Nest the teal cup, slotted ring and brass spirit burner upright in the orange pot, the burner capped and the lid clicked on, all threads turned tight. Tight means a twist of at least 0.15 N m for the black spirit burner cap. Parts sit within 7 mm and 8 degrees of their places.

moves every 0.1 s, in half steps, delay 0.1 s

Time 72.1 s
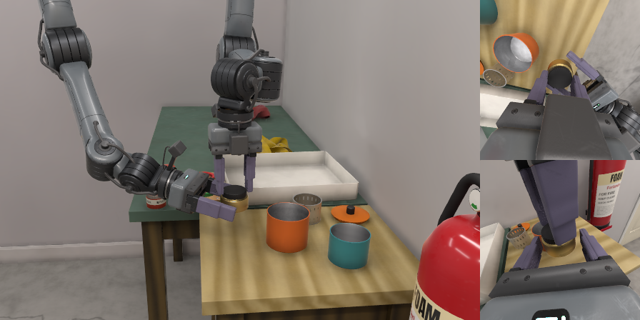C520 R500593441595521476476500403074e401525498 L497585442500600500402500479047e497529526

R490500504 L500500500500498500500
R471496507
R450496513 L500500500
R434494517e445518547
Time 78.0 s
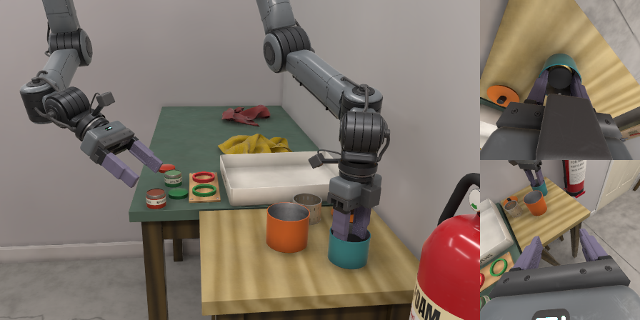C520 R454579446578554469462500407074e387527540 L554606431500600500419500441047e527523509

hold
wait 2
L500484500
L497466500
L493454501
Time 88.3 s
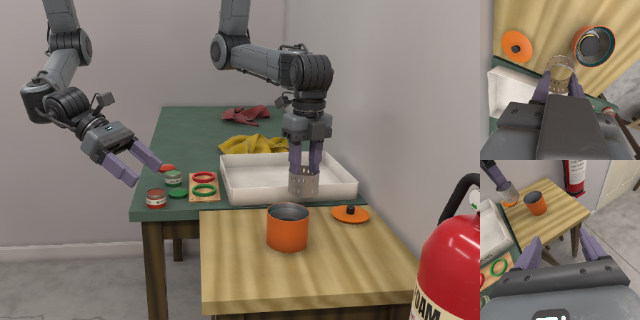C520 R454579446578554469462500407074e387527540 L534584463500600500407500464038e494528544

L462502429500524500500
L473516449500522500500
L485520468500518500500
L492516485500512500500
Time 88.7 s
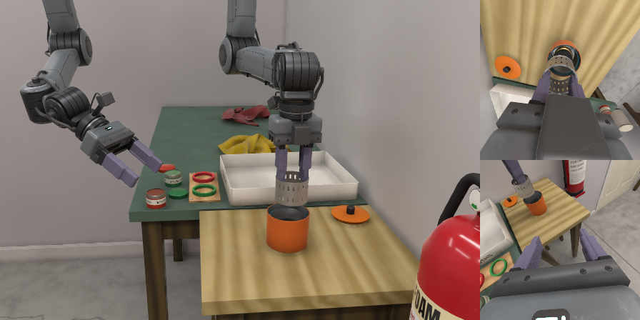C520 R454579446578554468462500407074e387527540 L526583448500600500402500481038e500530534

hold
L499500499
hold
hold
L501506501
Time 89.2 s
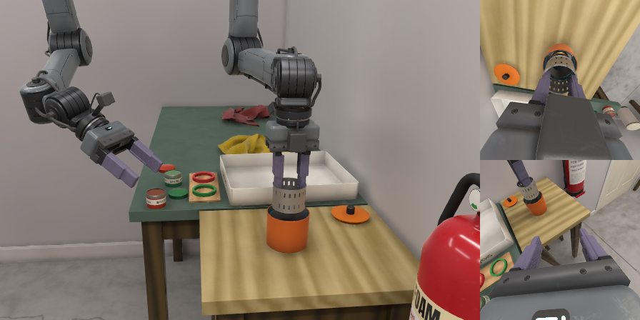C520 R454579446578554469462500407074e387527540 L525585446500600500401500486038e501530532

L503514500
L501524501
L500532500
L500540500
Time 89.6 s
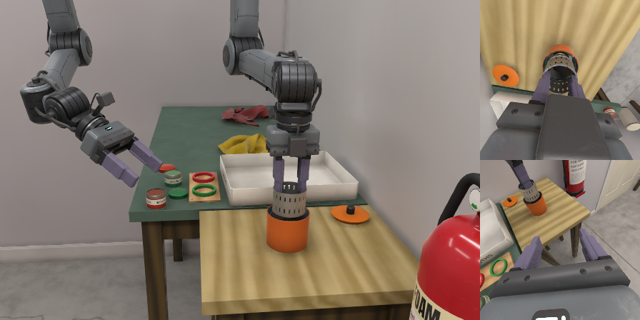C520 R454579446578554469462500407074e387527540 L525588446500600500401500486038e502530533

L500544500
L500546500
L500544500
L499536499
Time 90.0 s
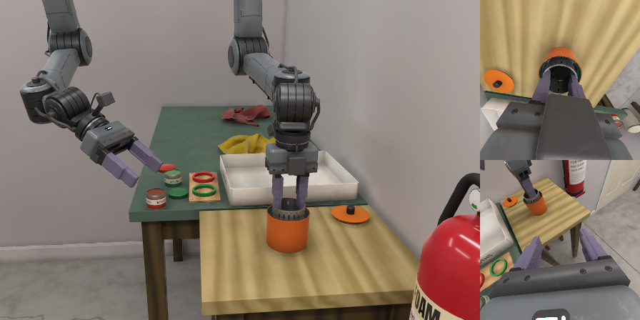C520 R454579446578554469462500407074e387527540 L525598446500600500401500486038e506530533

L500528500
L501518501
L500510500
L499504499
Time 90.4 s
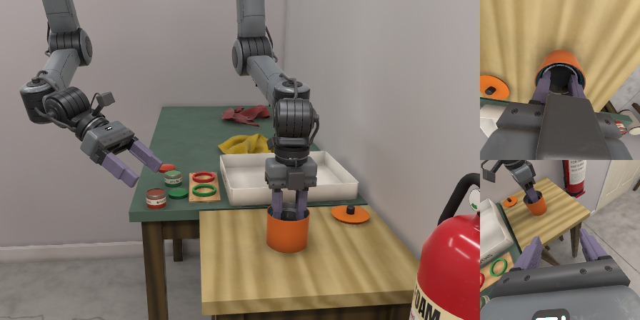C520 R454579446578554469462500407074e387527540 L525605446500600500401500486038e508530532

hold
hold
L500500500500500500490
hold
hold
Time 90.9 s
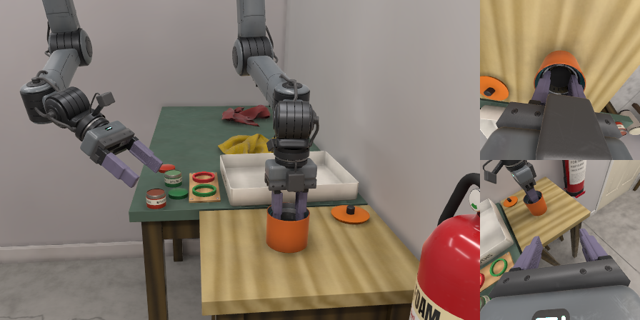C520 R454579446578554469462500407074e387527540 L525605446500600500401500486038e508530532

hold
hold
hold
L501492501502508496515
L503480503506516489500
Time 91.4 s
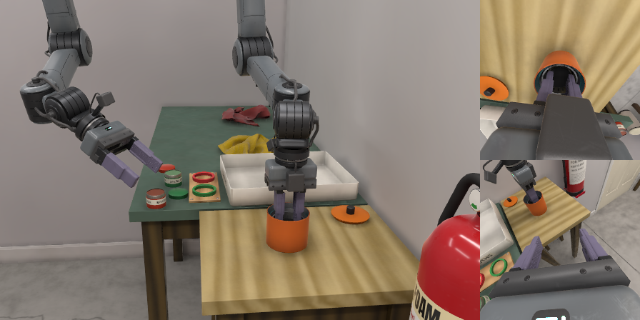C520 R454579446578554469462500407074e387527540 L525605446501600500401501487028e508530532

L506468503509522486500
L507458502511528485500
L508452503512528484500
L514448509514528482500
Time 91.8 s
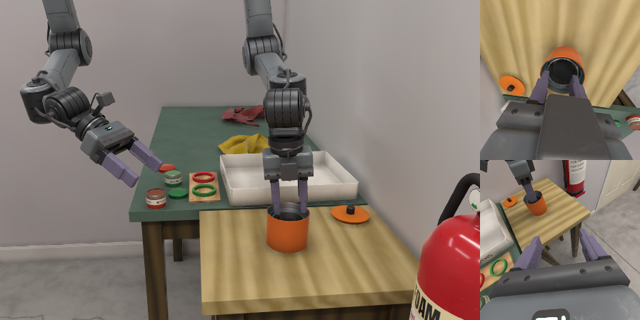C520 R454579446578554469462500407074e387527540 L526597447512599506401512506043e514529532

L525454518515528484500
L537466526516528485500
L544484533518528484500
L548496538518528484500
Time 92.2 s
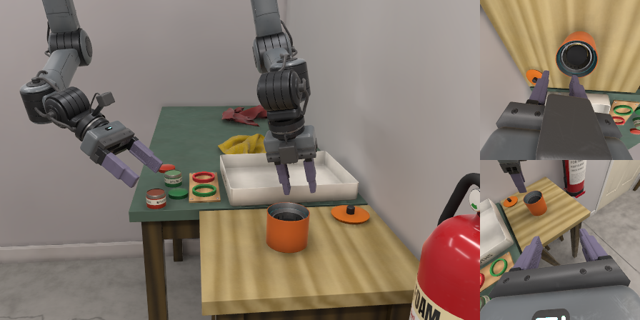C520 R454579446578554469462500407074e387527540 L533588451527596513407522529043e521528533

L549504539519526485500
L549510536520526487500
L547516533520526487500
L545518535520524487500
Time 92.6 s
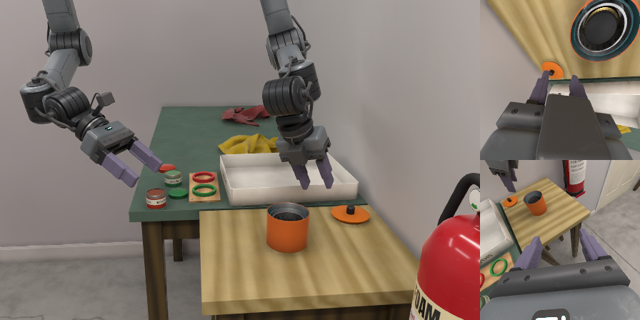C520 R454579446578554469462500407074e387527540 L543590459541589519418526551043e530525535

L545520535522524488500
L544520533523524490500
L542522532525522488500
L542524532525522488500
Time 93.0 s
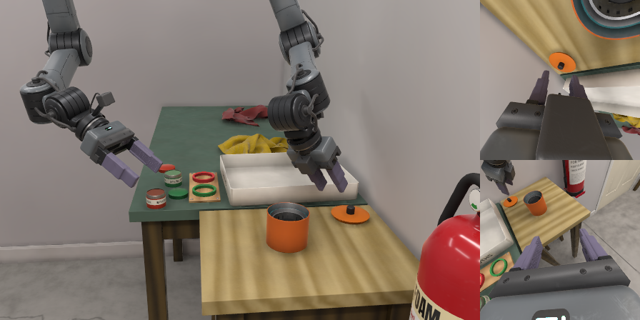C520 R454579446578554469462500407074e387527540 L553594467553581525432523569043e539522536

L544526530526522490500
L541528530526522490500
L533524524526520490500
L527522521527518491500
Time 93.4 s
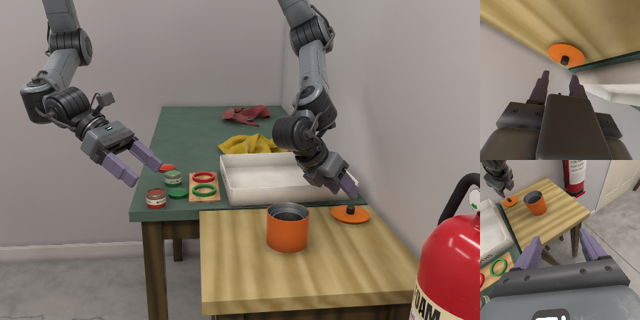C520 R455579446578554469462500407074e387527540 L563600474564570531446513583043e545519532

L521516514524516491500
L512510508519512494500
L503506503511506498500
hold
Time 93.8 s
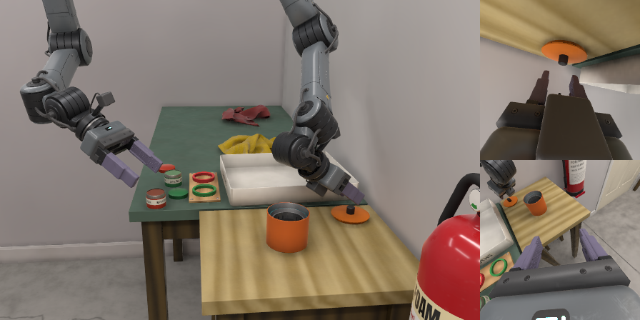C520 R454579446578554468462500407074e387527540 L567603476571561534456501590043e547518526

hold
hold
L503506500
L504512502
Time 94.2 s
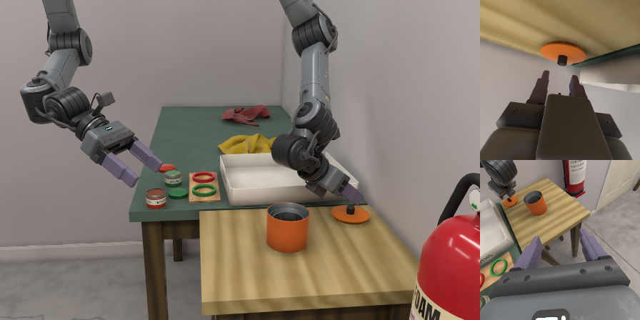C520 R455579446578554469462500407074e387527540 L566603476571561535456500590043e546518525

L506518503
L506524503
L506524503
L504522502
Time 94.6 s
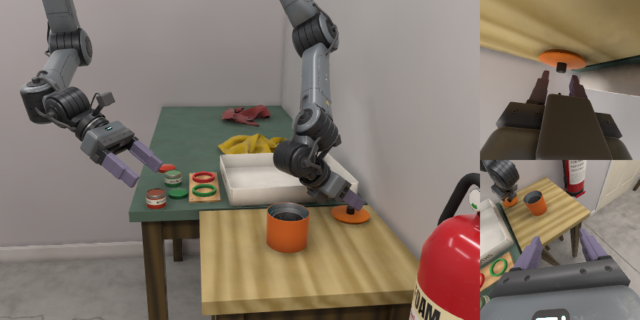C520 R454579446578554469462500407074e387527540 L568608477571561535456500590043e546518522

L504516502
L503508500
L501504501
hold
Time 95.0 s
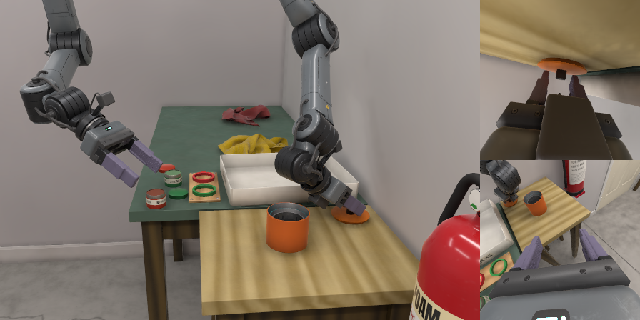C520 R454579446578554469462500407074e387527540 L568611477571561535456500590043e546517520

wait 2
L500500500500500500460
L500500500500500500460
L500500500500500500460
hold
L500500500500500500467
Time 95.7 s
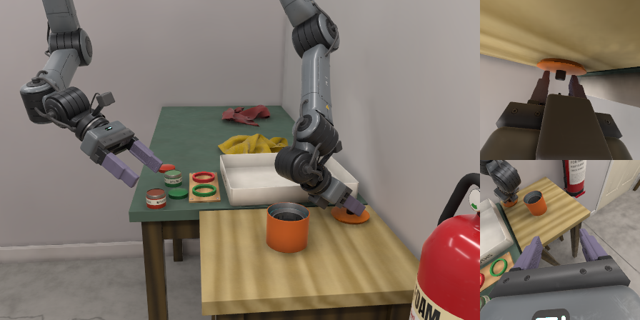C520 R454579446578554469462500407074e387527540 L569611477571561535456500590033e546517520

hold
hold
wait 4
Le502500509
hold
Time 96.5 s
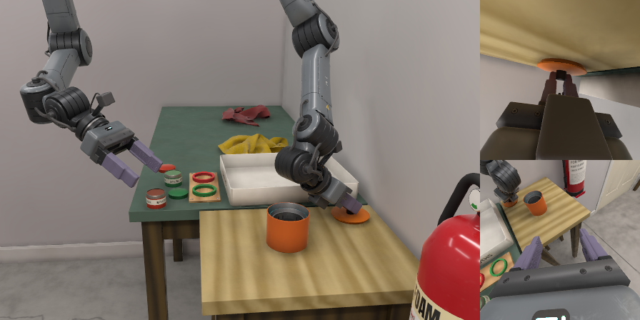C520 R454579446578554469462500407074e387527540 L569611477571561535456500590017e546517520

L500500500e504500513
L500498497500502500500e505500514
L496484496500510503500
L491468490498520504500
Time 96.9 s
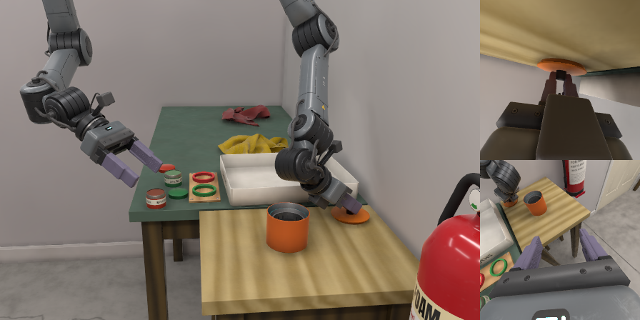C520 R454579446578554469462500407074e387527540 L568611477571561535456500590017e547518523

L477454478497526506500
L459446467498530507500
L441444453498532507500
L432444446498532504500
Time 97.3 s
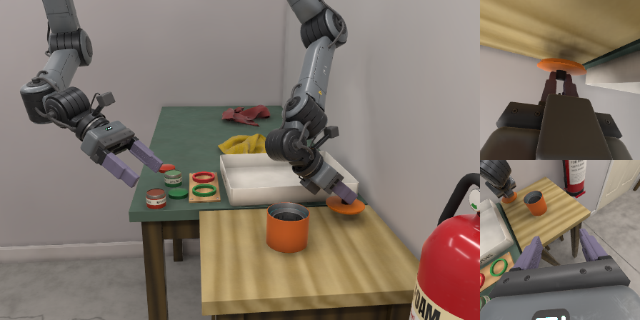C520 R454579446578554469462500407074e387527540 L563601472573565520474500597017e553514528

L425448441499532501500
L422454438500534500500
L418462437500534497500
L418470437499532496500e489496437
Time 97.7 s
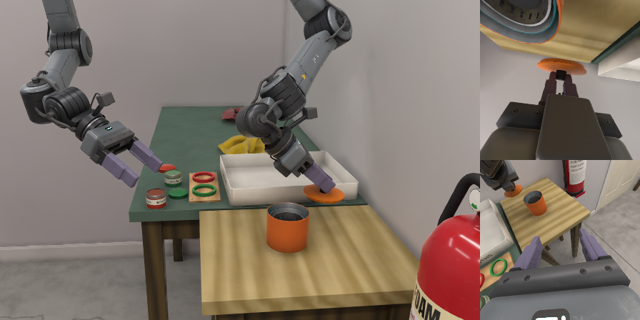C520 R454579446578554469462500407074e387527540 L547590460575566500500500600017e554513523

L426484443499532496500e490490433
L440496452499532493500e489488434
L459510467499528493500e493486444
L478518482499522496500
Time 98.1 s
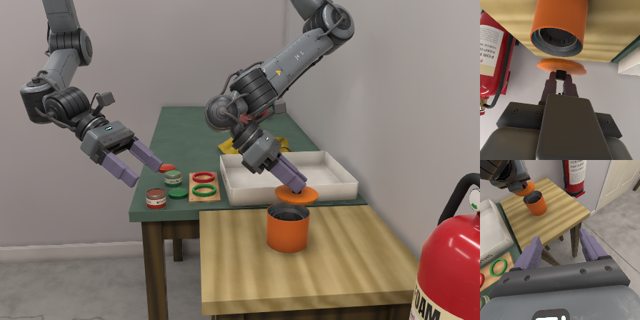C520 R455579446578554468462500407074e387527540 L530586447575563481525501597017e551511508

L495514494500512497500
L499504499
hold
hold
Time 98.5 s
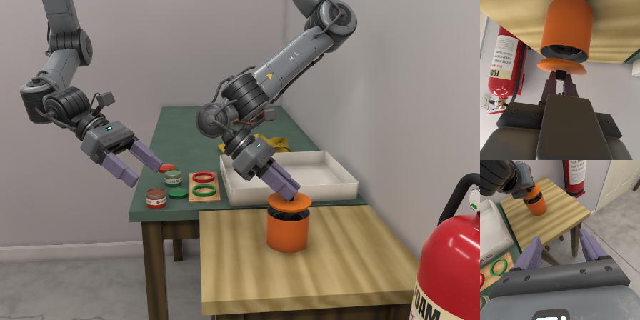C520 R455579446578554469462500407074e387527540 L528588445575561473534500594017e551509503

L500508500
L499516501
L499520501
L500522500
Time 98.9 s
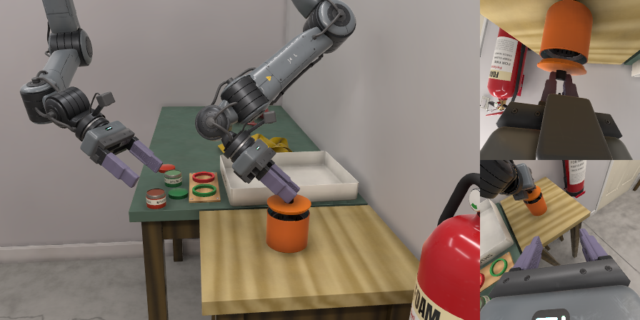C520 R454579446578554469462500407074e387527540 L528590445575561473534500594017e550510502

L501518499
L500514500
L499514501
L499514501
